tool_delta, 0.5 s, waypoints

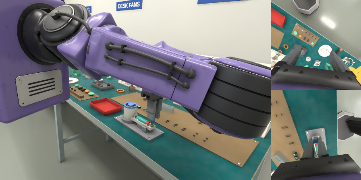R 82 266 544, 0 100 0, -73 0 -68, 17. L -406 13 969, 0 100 0, -91 0 42, 94. Base. Camera 342, 2 31 95, 100 -6 0

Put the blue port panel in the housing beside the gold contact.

R501500519500500500490 L500500500 B500500500
